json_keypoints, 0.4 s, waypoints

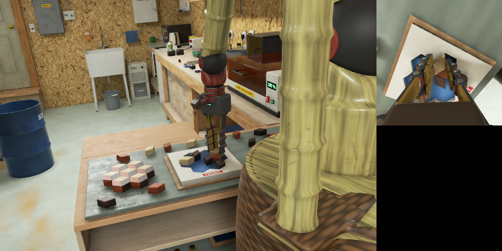R 528 -116 66, 0 -1 -100, -98 -21 0, 24. Base. Camera -221 449 499, 80 -49 -35, -55 -83 -7
{"arm": {"points": [528.0, -115.0, 185.8, 549.5, -111.0, 65.7, 506.0, -120.3, 65.9]}, "base": [0.0, 0.0, 0.000]}

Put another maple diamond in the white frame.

{"arm": {"points": [528.2, -115.5, 178.0, 557.2, -110.2, 58.0, 499.2, -122.6, 58.1]}, "base": [0.4, 0.8, 0.000]}
